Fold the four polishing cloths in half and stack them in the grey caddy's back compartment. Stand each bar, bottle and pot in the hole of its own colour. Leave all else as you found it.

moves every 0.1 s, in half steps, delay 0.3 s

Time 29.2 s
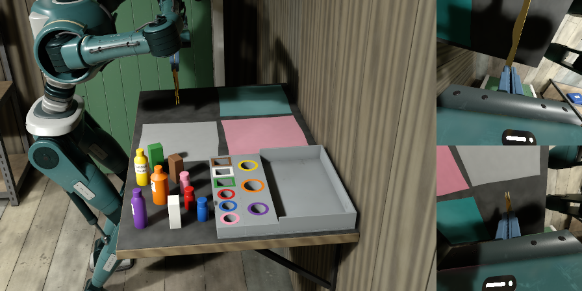C530 R459655645499600500400499490002e459602569 L452655693501600500401501489002e429600764

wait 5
R505500497499500498500 L506500498
R513500495501498496500 L512500497499500498500
R527500491500498494500 L523500492501498496500
R536500488500498494500 L534500489502498491500
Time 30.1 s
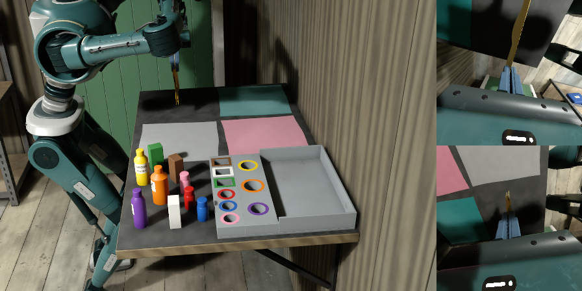C530 R459655645499600500400499490002e459602569 L452655693501600500401501489002e429600764

R550500485501498489500 L545500484503498489500
R561498482502496485500 L556498479503496487500
R571498479504496484500 L564498477502496485500
R579498477504496482500 L572498475502496483500
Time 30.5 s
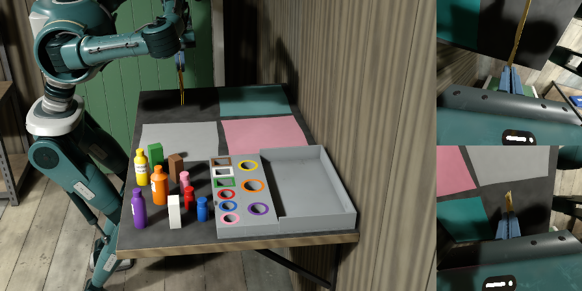C530 R465655643504600501401504489002e459603568 L458655691505600501401505488002e431599762

R581498477503496481500e491500480 L576498474503496481500e527488462
R581496477503496481500e491496482 L576496474503496481500
R583494476503496481500 L575496472503496481500
R583496476503496481500 L575496472503496481500
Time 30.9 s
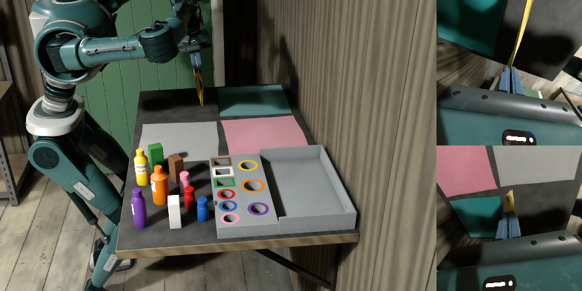C530 R480655639515599503402516486002e457604563 L472655686515599503402516486002e437598755

R583498476503494481500 L576498474503494481500
R583496476503494481500 L574496474503494481500
R583496476503496481500 L573496472503496481500
R583496476505496480500 L575496472503496481500
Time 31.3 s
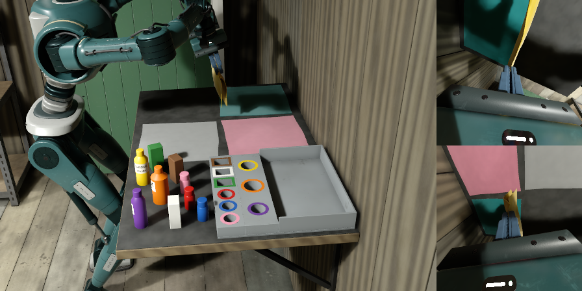C530 R498654634528596506406529483002e456605560 L488654680528596507406529483002e443597747

R582496474505496480500e498506494 L576496474503496481500
R582496474503496481500 L576496474503496481500
R581494477503496481500 L574496474501496481500
R579496477503496481500 L572496475501496481500
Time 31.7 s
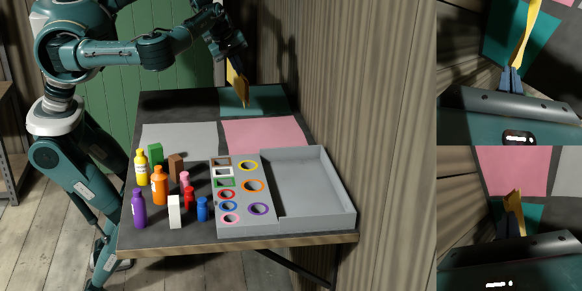C530 R515653629540591510411542481002e455607558 L504653675540591510411542481002e448597737

R573496479504496482500 L568496476504496482500
R567496480504496484500 L562496477504496484500
R556496485503496487500 L549496481503498487500
R543496489501498489500 L538496486501498489500
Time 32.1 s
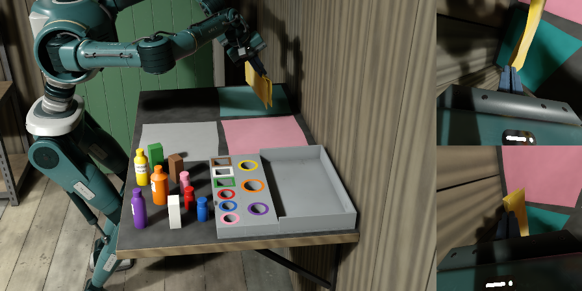C530 R532653623552585513418553479002e456609558 L520653670551585513418553479002e453598727

R527498493502498491500 L527498491500498492500
R517498495 L517500495
R509500496 L507500496
R502498499499500498500 L502498499499500498500
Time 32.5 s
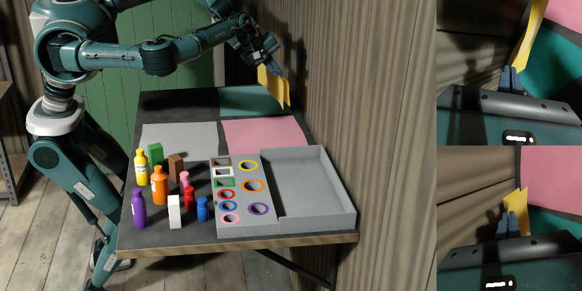C530 R543652621558580516423560478002e457612559 L530652666558580516423560479002e455600718

R500500500
hold
hold
B500498499
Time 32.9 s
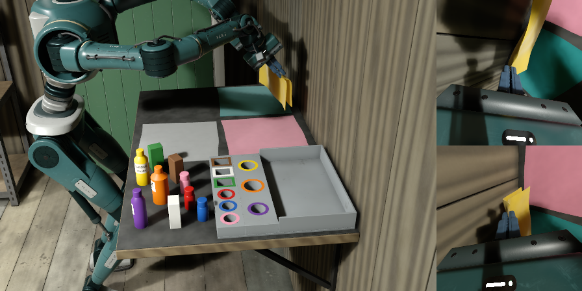C530 R545652620559579517424562478002e457613559 L532652666559579516424561478002e455601717

L500500500 B502493497
B504486495
B506480492
B508475490
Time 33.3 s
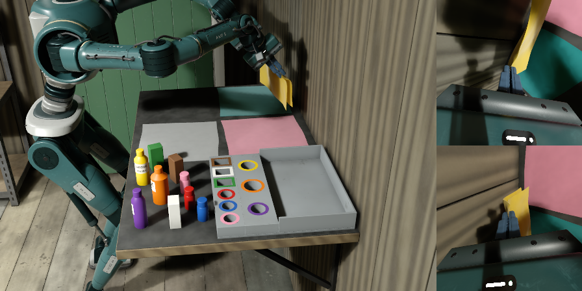C530 R545652619560579516424562478002e457613559 L532652665559579516424561478002e455601717

B509472489
B510468488
B511465486
B511464486
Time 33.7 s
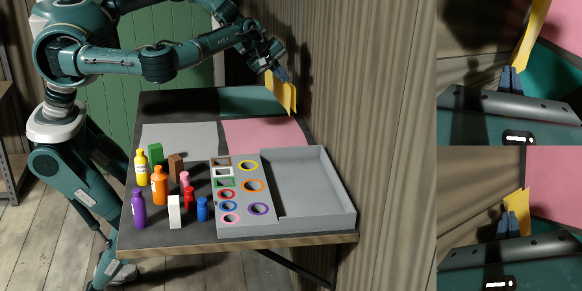C530 R547652606560579515424562480002e458613550 L535652652560579515424561480002e460601707

B511463485
B511464486
B510465486
B510467487
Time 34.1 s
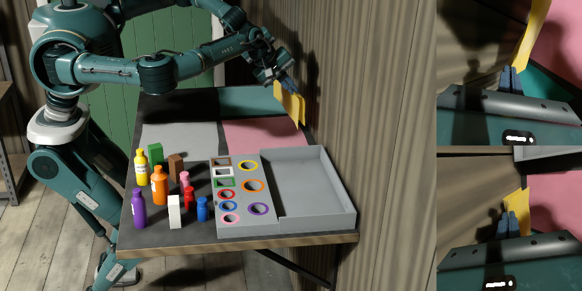C530 R551652584560579513423562483002e459613532 L540652631560579512423561483002e467601690

B509471489
B508475490
B506479492
B505485494
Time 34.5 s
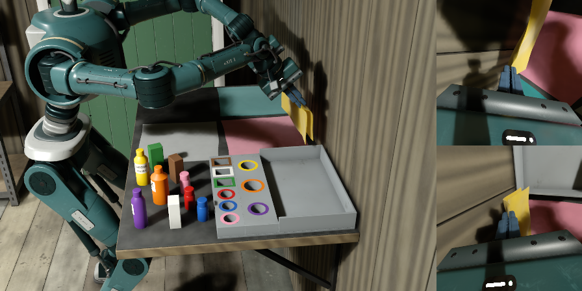C530 R553652563561579510423562486002e459613514 L545652610561579510422561486002e474601671

B503491496
hold
B500499500
hold
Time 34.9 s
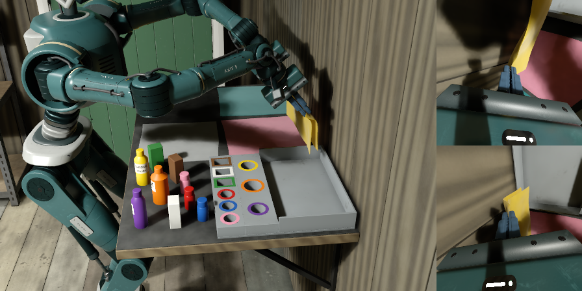C530 R554652551561579509422562488002e459613503 L547652598561579509422561488002e477601660

B501498499
B501496498
B502495498
B502495498
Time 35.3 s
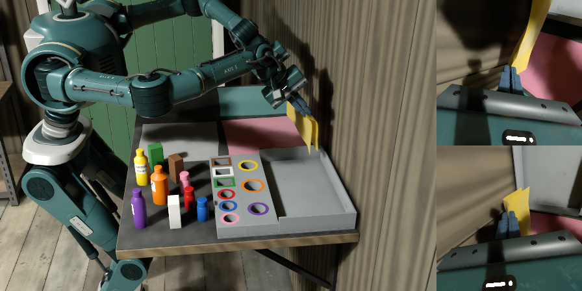C530 R554652551561579509422562488002e459613502 L547652598561579508422561488002e478601658

B502494498
B502493498
B502493497
B502492497
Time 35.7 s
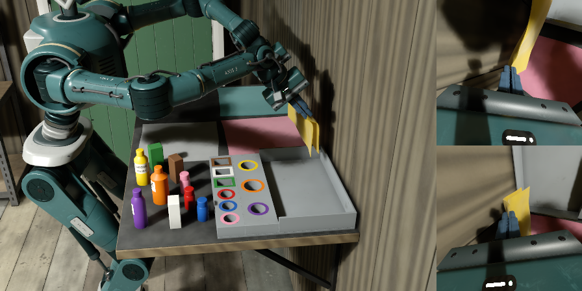C530 R554652547561579508422562489002e459613500 L547652594561579508422561489002e479601656

B503492497
B503491497
B503491496
B503490496
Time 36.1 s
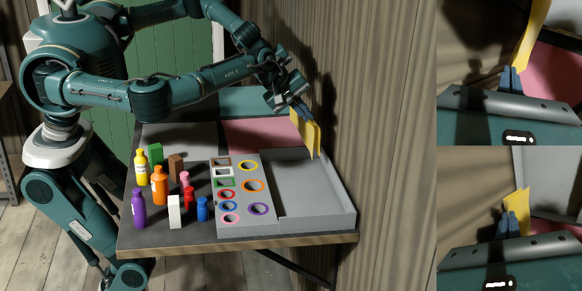C530 R554652543561579508422562489002e459613496 L548652590561579507422561489002e480601652

B503490496
B503489496
B503489496
B504489495
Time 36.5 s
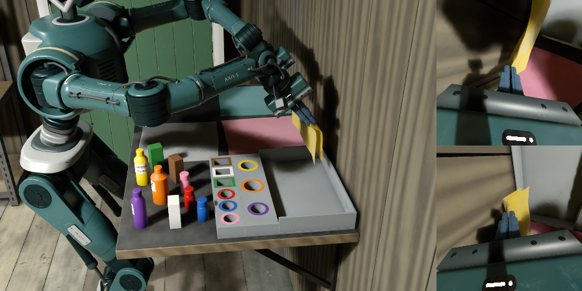C530 R555652537561579507422562490002e459613491 L549652584561579507422561490002e481601647

B504490495
B503490496
B503490497
B503490496
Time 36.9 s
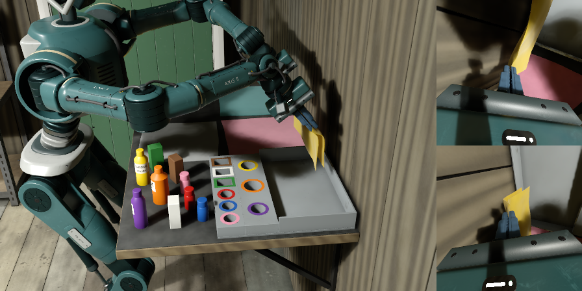C530 R555652530561579506422562491002e458613486 L550652577561579506422561491002e483601641

B503490496
B503491496
B503491497
B503492497
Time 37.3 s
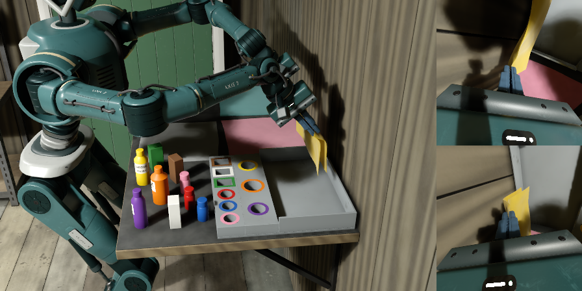C530 R555652524562579506422562492002e458613480 L550652571561579505421561492002e484601636

B502492497
B502493497
B502493497
B502495498
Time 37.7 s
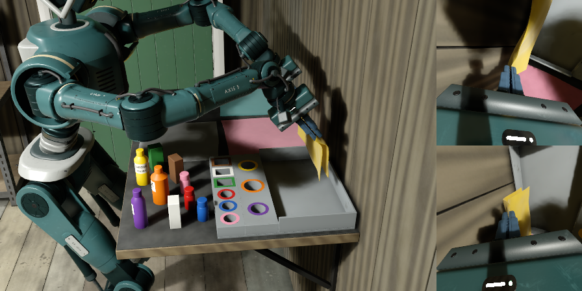C530 R555652518562579505422562493002e458613476 L551652566561579505421561493002e486601631

B501496498
B501496499
B501497499
B501498499
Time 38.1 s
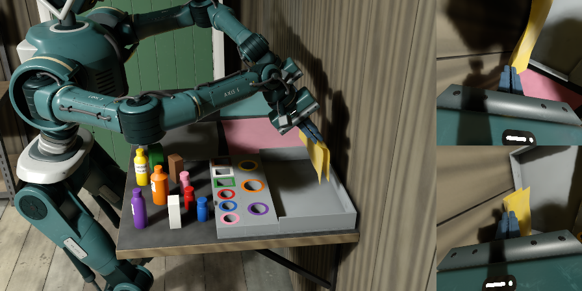C530 R555652514562579505422562493002e457613472 L551652562561579504421561493002e486601627

hold
hold
hold
hold
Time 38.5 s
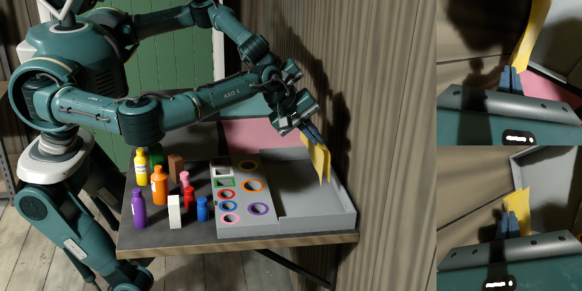C530 R555652513562579505422562494002e457613471 L551652560561579504421561494002e487601626

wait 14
R501500498 L501500498
R501502496 L501502496
R502504491 L504504491
R505504488 L505504488499500498500
R508504483501502498500 L506504484
R507506480 L508506481501502498500
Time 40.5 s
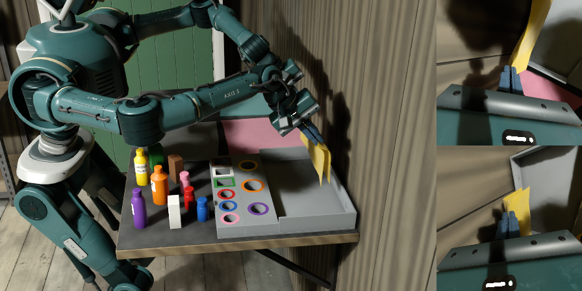C530 R555652512562579505422562493002e457613471 L552652560561579504421561494002e487601625

R508508475 L510508477501502498500
R510508475499500498500 L512510474501500496500
R512512476501502496500 L513512478501500496500
R511514479 L511514480
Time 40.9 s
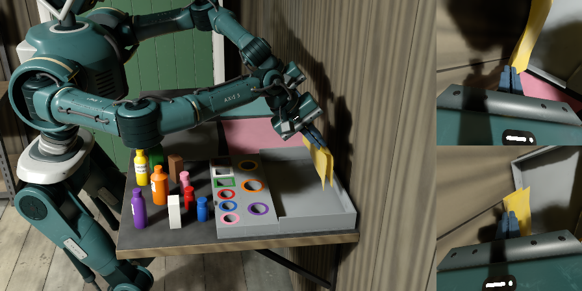C530 R557653509562578504422562494002e456614470 L553653557562578504422562494002e487602622

R510516483 L512516484501502498500
R511516487499500498500 L511518487
R513522493499500496500 L512522491499500496500
R513524495 L513522495499500496500
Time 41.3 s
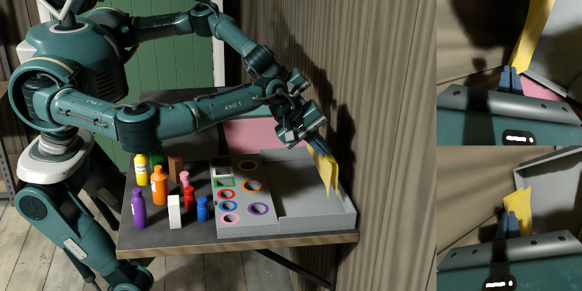C530 R559656504564577504423564495002e456616469 L556655552564577504423564495002e486604616

R514524498501502498500 L514524498
R515524500501500498500 L516526500501500498500
R515524500 L515524500501500496500
R515520500499500496500 L513520501
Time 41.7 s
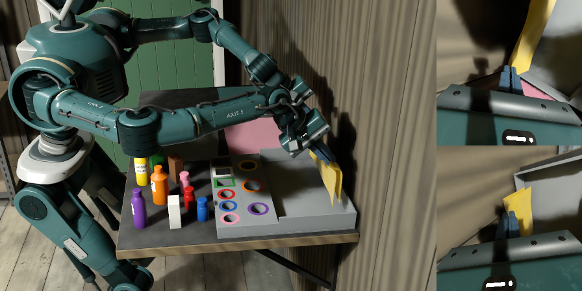C530 R561660502565576504424565495002e456618470 L558660550565576504424565495002e486608612

R511516501 L511514501
R509514502 L511512501499500498500
R506508500 L506510500
R504504501 L504506501
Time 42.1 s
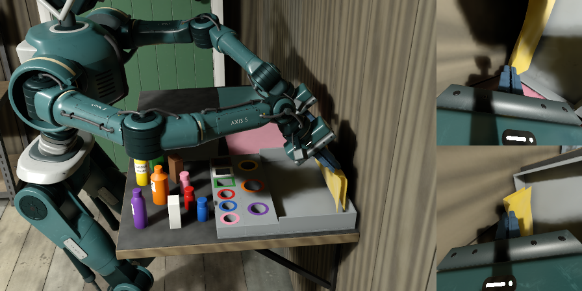C530 R564665502566575504425566495002e458621472 L561665550566575504426567495002e486611610

R502502499 L502502499
hold
hold
hold
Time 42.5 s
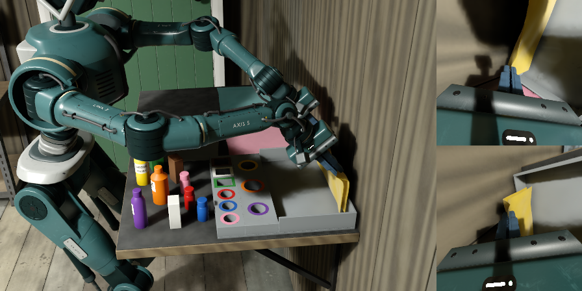C530 R566667502567575504426567495002e459622473 L563667550567574504426567495002e486613610

hold
hold
R498500501 L498500501
R496502501 L496502501
